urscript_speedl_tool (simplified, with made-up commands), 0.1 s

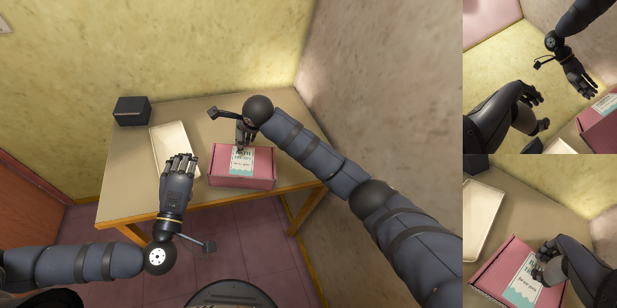R 27 528 439, -10 98 -17, 0 17 98, 23, tips 15 28 124, 21 66 125, 4 66 125, -12 66 122, -28 68 109. L -106 474 315, 7 42 90, -16 90 -40, 35, tips 15 -22 124, 21 -72 125, 4 -72 125, -13 -73 121, -27 -75 109. Base. Head 3 52. Camera 1442, 0 79 61, 100 0 0

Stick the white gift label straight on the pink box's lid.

right: speedl(in_tool([-0.137, 0.008, -0.138, 0.00, 0.00, 0.00]), a=5)
right: rq_move(135)
right: set_thumb([0.000, -0.017, 0.000])
right: set_index([0.000, 0.018, 0.000])
right: set_middle([0.000, 0.000, 0.000])
right: set_ring([0.000, 0.000, 0.000])
right: set_little([0.000, 0.000, 0.000])
left: speedl(in_tool([0.000, 0.000, 0.000, 0.00, 0.00, 0.00]), a=5)
left: rq_move(160)
left: set_thumb([0.000, 0.000, 0.000])
left: set_index([0.000, 0.000, 0.000])
left: set_middle([0.000, 0.000, 0.000])
left: set_ring([0.000, 0.000, 0.000])
left: set_little([0.000, 0.000, 0.000])
set_base([0.000, 0.000, 0.00])
set_head([0.00, 0.00])
